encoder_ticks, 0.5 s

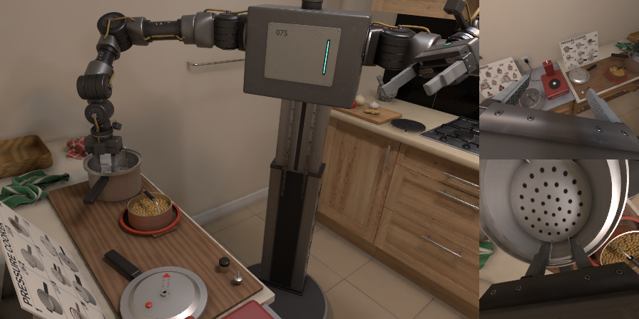R joints 85 76 -121 97 -53 -5 90, 376 -564 979, 3 1 -100, -33 94 0, 44. L joints 82 68 -43 125 -66 7 -93, 519 280 1422, 59 -62 -51, -80 -52 -30, 110. Torso joints 942. Base. Camera 1240 214 1584, -84 -30 -45, -35 93 5
3020,2913,666,3152,1450,1990,3077,44,2983,2827,1556,3471,1300,2130,993,110,942,0,0,2048

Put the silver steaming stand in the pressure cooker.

2961,2882,660,3114,1511,1990,3071,34,2983,2827,1556,3471,1301,2129,992,110,942,0,0,2048
